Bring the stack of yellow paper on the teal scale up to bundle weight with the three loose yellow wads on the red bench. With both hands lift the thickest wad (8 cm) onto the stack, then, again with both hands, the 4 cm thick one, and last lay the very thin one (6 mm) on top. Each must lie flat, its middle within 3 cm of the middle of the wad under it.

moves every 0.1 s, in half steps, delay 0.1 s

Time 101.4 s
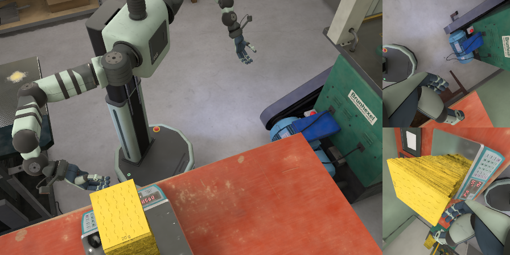C555 R431737362599486494514599499032t512517605i518562605m503561605r489562602e365719432 L570781543564517425511401487059t513497604i518425606m503425605r489425602e508721628

hold
hold
R498500508
R495500514
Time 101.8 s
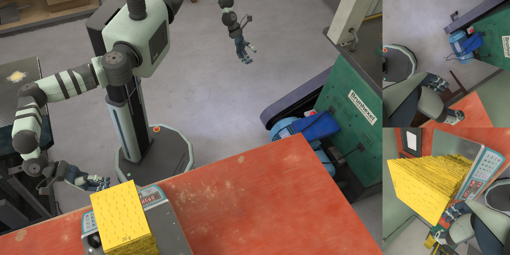C555 R431737362599486494514599499032t512517605i518562605m503561605r489562602e365719432 L570781543564517425511401487059t513497604i518425606m503425605r489425602e508721628

R495500526
R498500538
R503504550
R511506559
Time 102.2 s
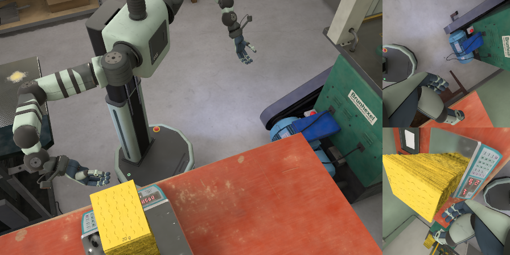C555 R431738369599486494514599499032t512517605i518562605m503561605r489562602e362722438 L570781543564517425511401487059t513497604i518425606m503425605r489425602e508721628

R519508561
R521508557
R516506545
R510504529e497522514
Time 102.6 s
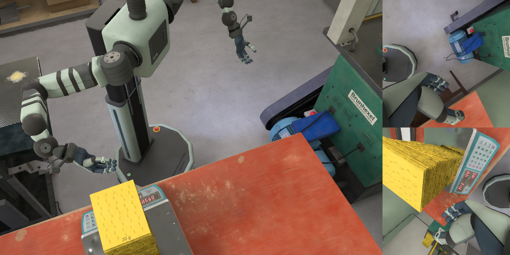C555 R435739381599486494514599499032t512517605i518562605m503561605r489562602e360729446 L570781544564517425511401487059t513497604i518425606m503425605r489425602e508721628

R505502514
hold
hold
hold
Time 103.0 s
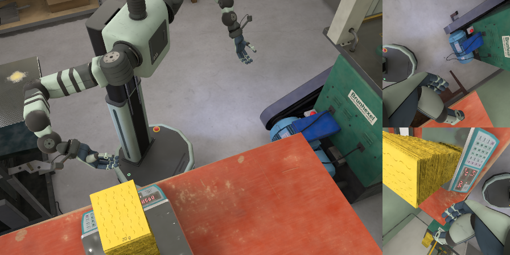C555 R435740383599486494514599499032t512517605i518562605m503561605r489562602e360731447 L570781544564517425511401487059t513497604i518425606m503425605r489425602e508721628

hold
hold
hold
hold
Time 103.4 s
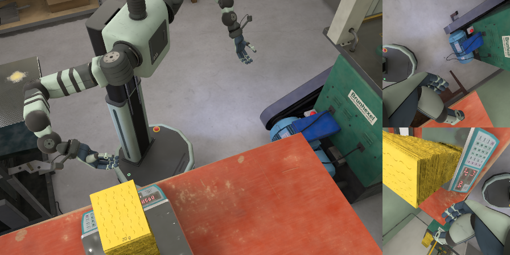C555 R435740383599486494514599499032t512517605i518562605m503561605r489562602e360731447 L570781544564517425511401487059t513497604i518425606m503425605r489425602e508721628

hold
hold
hold
hold
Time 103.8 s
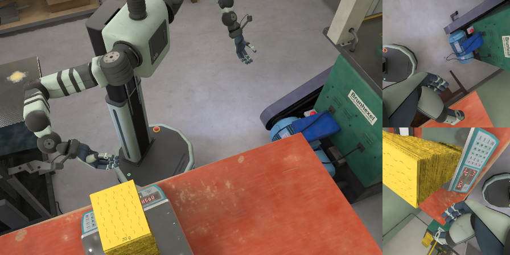C555 R435740383599486494514599499032t512517605i518562605m503561605r489562602e360731447 L570781544564517425511401487059t513497604i518425606m503425605r489425602e508721628

done
